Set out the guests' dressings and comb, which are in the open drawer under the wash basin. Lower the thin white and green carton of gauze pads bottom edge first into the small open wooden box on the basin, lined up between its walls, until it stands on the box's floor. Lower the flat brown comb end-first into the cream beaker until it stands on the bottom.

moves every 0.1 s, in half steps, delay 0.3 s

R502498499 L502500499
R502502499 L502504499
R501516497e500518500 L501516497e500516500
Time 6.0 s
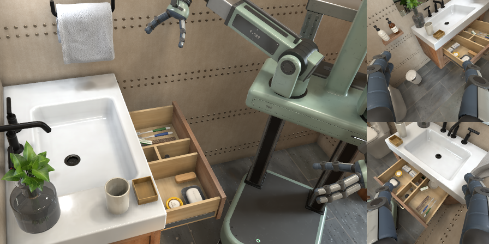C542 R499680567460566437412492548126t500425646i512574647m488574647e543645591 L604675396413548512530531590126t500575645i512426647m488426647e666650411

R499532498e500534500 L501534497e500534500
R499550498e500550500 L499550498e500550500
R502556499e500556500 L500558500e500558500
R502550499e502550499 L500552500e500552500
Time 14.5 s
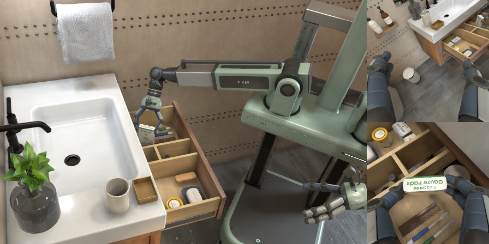C542 R486778541485577438403500524067t500454645i512537647m488537647e518723570 L604697396413548512530531590126t500575645i512426647m488426647e666673411

R505382442499520498500
R504390426498520501500
R504400411498522501500
R502410401498522501500
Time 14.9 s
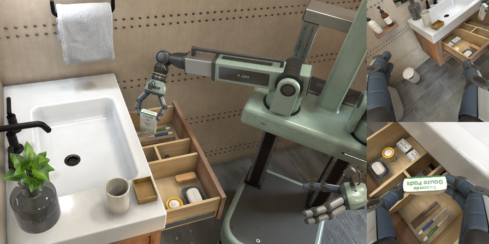C542 R488754538479577440406500534067t500454645i512537647m488537647e524704566 L604697396413548512530531590126t500575645i512426647m488426647e666673411

R502420394498524501500
R500428387500524500500
R502436382498524501500
R502444379498524501500
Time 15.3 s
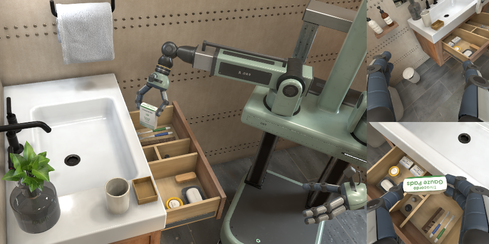C542 R488736524471577443411500546067t500454645i512537647m488537647e530689552 L604697396413548512530531590126t500575645i512426647m488426647e666673411

R503452376498526501500
R503456374500526500500
R504462371500526500500
R506468370498528501500
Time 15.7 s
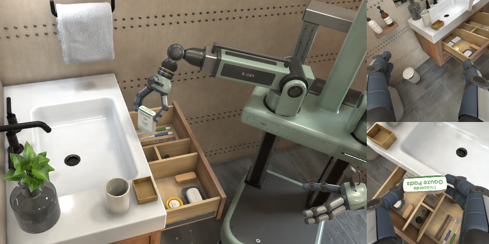C542 R488724503462577448419500559067t500454645i512537647m488537647e536680533 L604697396413548512530531590126t500575645i512426647m488426647e666673411

R507474369498530501500
R509480367498530501500
R511484366498532501500
R512490368498534501500
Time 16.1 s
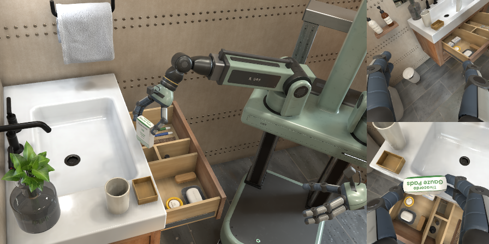C542 R488717480454577456430500572067t500454645i512537647m488537647e540675512 L604697396413548512530531590126t500575645i512426647m488426647e666673411

R515498373498534501500
R516506382500534500500
R515512406500528500500 L500498500
R514514434498522501500
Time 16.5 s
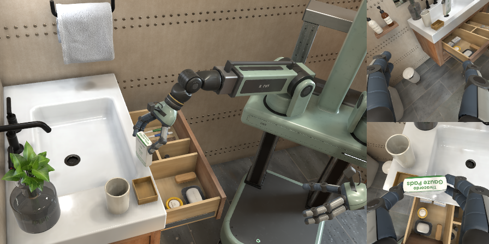C542 R489715456446577466446499584067t500454645i512537647m488537647e544673489 L604697396413548512530531590126t500575645i512426647m488426647e666673411

R509514463497514499500
R505512482
R503506493
hold
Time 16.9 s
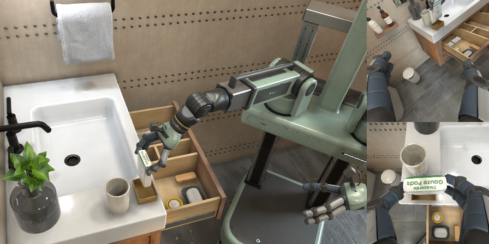C542 R491716438440577476462499593067t500454645i512537647m488537647e547674469 L604697396413548512530531590126t500575645i512426647m488426647e666673411

hold
hold
hold
hold
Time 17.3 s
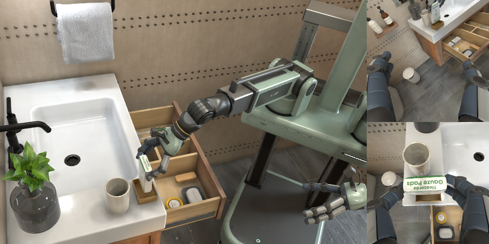C542 R492718436440577477465500594067t500454645i512537647m488537647e547675466 L604697396413548512530531590126t500575645i512426647m488426647e666673411

hold
R498500501
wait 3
R504516502500502500500
R507536503500504500500
R506550501
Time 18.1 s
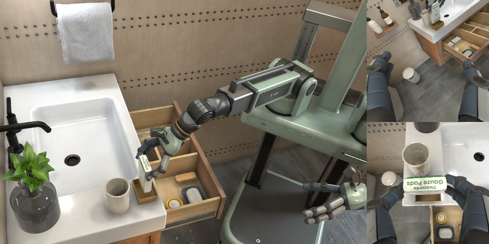C542 R492718436440577477465500594067t500454645i512537647m488537647e547675466 L604697396413548512530531590126t500575645i512426647m488426647e666673411

R504552499
R502542499
R501528502
R500512500
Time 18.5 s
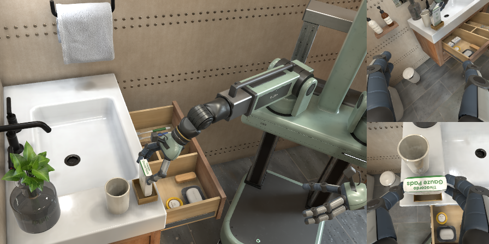C542 R493725436440577478466500594067t500454645i512537647m488537647e548680466 L604697396413548512530531590126t500575645i512426647m488426647e666673411

hold
hold
hold
Rt500507501i500494500m500494500
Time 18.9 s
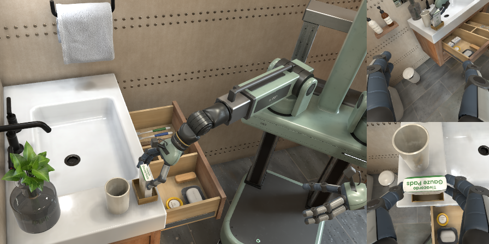C542 R493730436439576478467500594067t500453645i512537647m488537646e548684466 L604697396413548512530531590126t500575645i512426647m488426647e666673411

Rt500500503i500503502m500505503
Rt500484503i500521503m500516503
Rt500476501i500529501m500531501
Rt500475498i500531498m500531498
Rt500486498i500519497
Rt500495498i500510497
Rt500498499
